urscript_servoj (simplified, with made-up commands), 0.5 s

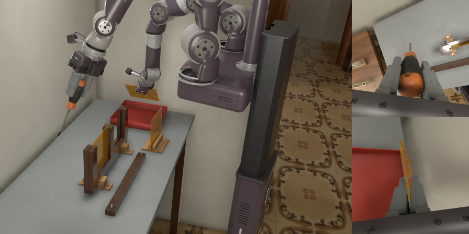R joints 1 70 32 77 -135 50 -67, 516 -314 151, 54 -54 -64, 13 -70 70, 8. L joints 34 -1 37 114 0 8 126, 367 393 423, 31 21 -93, -30 -91 -30, 33. Torso joints 938. Base. Camera -326 1354 928, 32 -84 -44, -92 -39 8
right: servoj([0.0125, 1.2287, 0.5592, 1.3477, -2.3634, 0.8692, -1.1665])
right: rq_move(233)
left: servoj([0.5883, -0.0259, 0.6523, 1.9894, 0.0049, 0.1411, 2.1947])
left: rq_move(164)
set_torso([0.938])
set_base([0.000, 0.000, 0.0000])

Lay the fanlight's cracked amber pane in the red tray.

right: servoj([0.0096, 1.3784, 0.5297, 1.2180, -2.3529, 0.8650, -1.1769])
right: rq_move(254)
left: servoj([0.5884, -0.0266, 0.6522, 1.9900, 0.0057, 0.1406, 2.1939])
left: rq_move(255)
set_base([0.000, 0.000, -0.0001])
